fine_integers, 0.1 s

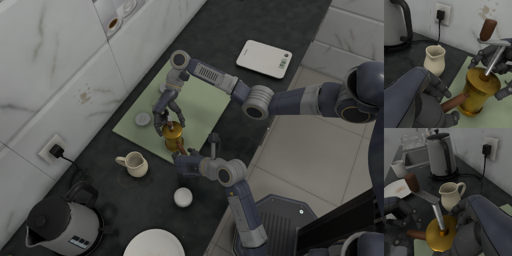R 604 -118 1022, -45 53 -72, 77 64 0, 46, tips 15 5 124, 15 88 125, 6 43 74, -10 40 66, -22 39 59. L 543 -55 990, 34 -62 -71, -87 -49 0, 16, tips 15 -25 124, 15 -67 125, 6 -43 74, -10 -40 66, -22 -39 60. Base. Camera 379 317 1881, 16 -46 -87, -96 -27 -3
60420,-11809,102173,-10227,-21894,-4091,4572,1468,481,12441,1468,8758,12514,637,4347,7440,-1013,3980,6611,-2168,3872,5939,54261,-5550,99029,22312,-13132,9249,1564,1543,-2462,12447,1538,-6702,12534,626,-4350,7445,-1011,-4017,6622,-2161,-3935,5967,0,0,0

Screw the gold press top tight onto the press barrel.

60374,-11838,102196,-12952,-20693,-5188,3089,1568,1181,12441,1568,7858,12514,637,4347,7140,-1013,4080,6411,-2068,3972,5739,54266,-5536,99031,22318,-13134,9250,1105,1543,-2762,12347,1538,-6302,12434,648,-4352,7429,-1008,-3979,6618,-2097,-3932,5954,6,0,1
